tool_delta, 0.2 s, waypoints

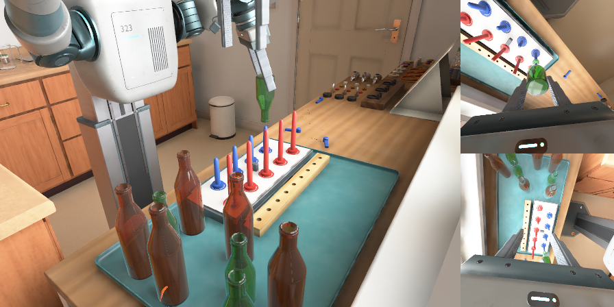R 22 97 664, 1 100 0, -80 0 60, 72. L 93 248 890, 30 95 6, -23 1 97, 53. Base. Camera 498, -2 47 88, 100 5 0

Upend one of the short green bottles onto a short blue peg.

R500500500 L510501530500500500490 B500500500
